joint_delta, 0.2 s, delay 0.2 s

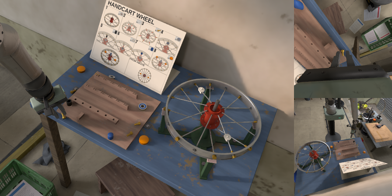R joints -29 43 0 112 -37 21 7, 506 210 38, 23 -11 -97, -81 53 -26, 19. Torso joints 548. Camera 37 -334 916, 61 26 -75, 48 -87 9

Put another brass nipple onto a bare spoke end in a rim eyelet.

R502507498498496493497500
